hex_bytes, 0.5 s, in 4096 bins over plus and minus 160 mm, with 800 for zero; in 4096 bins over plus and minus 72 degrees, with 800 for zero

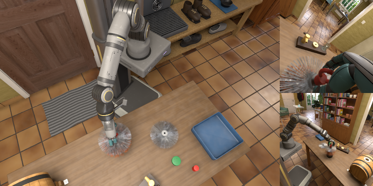R -109 761 211, 0 100 0, 12 0 -99, 41, tips 13 12 104, 18 65 106, 4 66 105. Base. Camera 956, 0 87 49, 100 0 0

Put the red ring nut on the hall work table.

80180280E8008008009578018258007FF7E57FE8007DB7FA800800800
